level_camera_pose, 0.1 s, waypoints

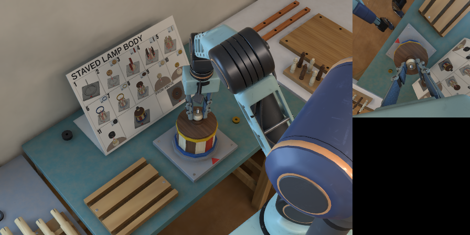R 76 1047 849, -1 100 4, -99 0 -14, 31. Base. Camera 2028, 1 78 62, 100 -1 0
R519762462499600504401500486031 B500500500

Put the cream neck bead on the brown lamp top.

R519762462499600504401500485021
